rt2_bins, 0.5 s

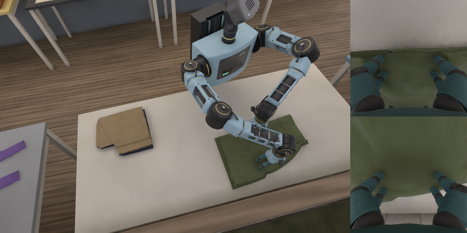R 585 -103 17, 0 0 -100, 33 95 0, 96, tips 19 -56 129, 19 57 129, -19 57 129, -19 -57 129. L 413 -44 17, 0 0 -100, 33 95 0, 97, tips 18 56 129, 19 -57 129, -19 -55 129, -19 57 129. Base. Camera 658 -642 1041, -47 24 -85, 53 85 -6

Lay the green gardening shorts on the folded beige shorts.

0 128 128 128 128 128 128 242 128 161 126 128 83 123 128 84 123 128 173 123 128 128 128 128 128 128 249 128 94 126 128 174 122 128 175 122 128 82 122 128 128 128
